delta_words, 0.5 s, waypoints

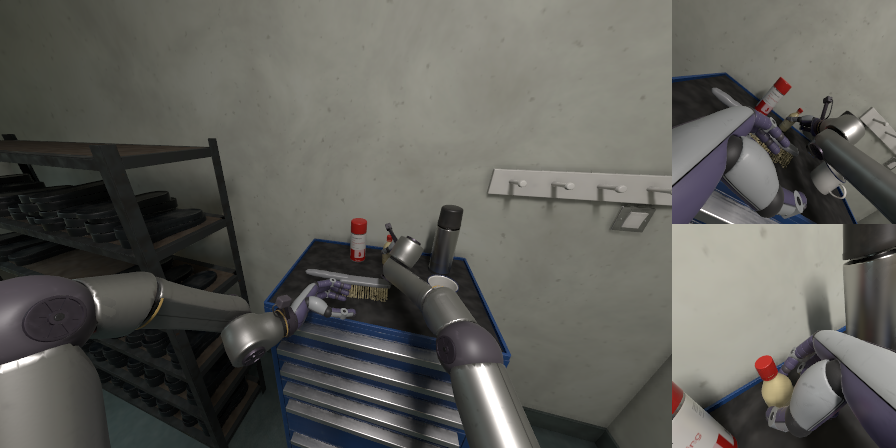R 213 446 771, -39 62 68, 87 -1 50, 14, tips 16 22 136, 24 73 138, 5 32 78, -11 28 70. L 29 410 451, 97 21 10, 10 1 -99, 65, tips 16 -11 137, 26 -92 138, 6 -92 138, -15 -92 134. Camera 1480, 0 40 92, 100 0 0

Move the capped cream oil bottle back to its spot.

R down 6 tipaway 0 close 13t504519496i498481494m500500500r500500500 L right 0 close 1t500500500i500500500m500500500r500500500
